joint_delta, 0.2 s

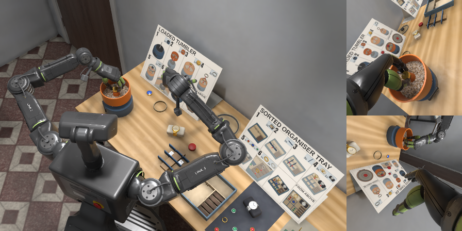R joints 114 43 -73 109 88 -74 -46, 497 -112 359, 82 -17 -55, -1 95 -31, 96, tips 15 -12 123, 21 106 124, 4 106 125, -13 107 122, -28 104 102. L joints 102 63 -95 99 119 -62 -38, 477 226 146, 2 -3 -100, -35 94 -4, 21, tips 15 -30 124, 23 -66 126, 6 -68 125, -10 -42 56, -22 -42 51. Torso joints 318. Base. Camera -410 -534 1522, 51 26 -82, 44 -90 -1

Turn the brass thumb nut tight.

R501500500502500499501500t500500500i500500500r500500500 L477487527470531458424485t500498499i500502499m500502499r500500500l500500500 B500500500
